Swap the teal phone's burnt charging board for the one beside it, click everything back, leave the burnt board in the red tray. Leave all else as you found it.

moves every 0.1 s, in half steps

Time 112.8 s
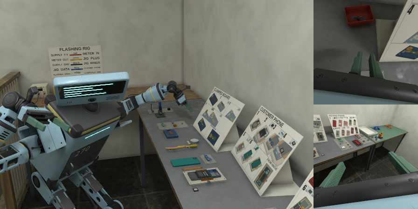C517 R410593493582529452462465414110e323634489 L554663741562579500499501400017e450648746

L445500411498490502500e460508504
L460502401500488500500e485500501
L475504398500488500500e508494500
L485504397500488502500e531486498
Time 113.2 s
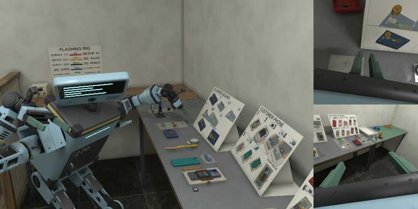C517 R410593493582529452462465414110e323634489 L546663720562579506509501400017e446649747

L494504394500490502500e546484497
L502502394500492500500e563478493
L506504395500492500500e574476487
L508504395498492500500e585474477
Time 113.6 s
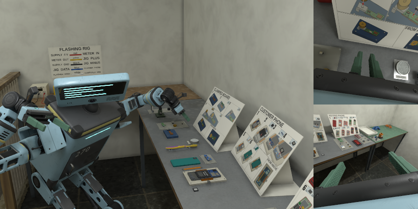C517 R410593493582529452462465414110e323634489 L546664696561579510515501401017e459644745

L512502394498492500500e595468469
L514504395500494500500
L514506395500496500500
L514504395
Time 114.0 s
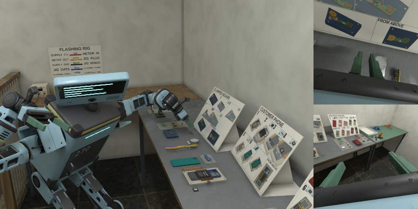C517 R410593493582529452462465414110e323634489 L549665673561579512519500402017e480637736

L516504395
L518504395
L518504395
L518506397e573474415
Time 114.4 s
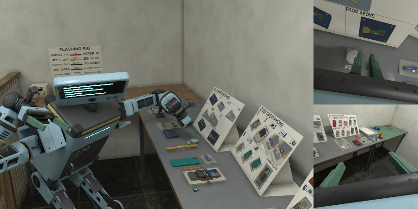C517 R410593493582529452462465414110e323634489 L552666649560579512520500402017e499631720

L520506396e566476412
L520508398e558482408
L520512398e553486405
L522514398
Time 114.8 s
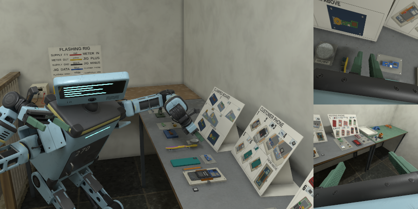C517 R410593493582529452462465414110e323634489 L557668627560579513520501402017e513627699

L521520400
L519526402
L515528419
L512530443
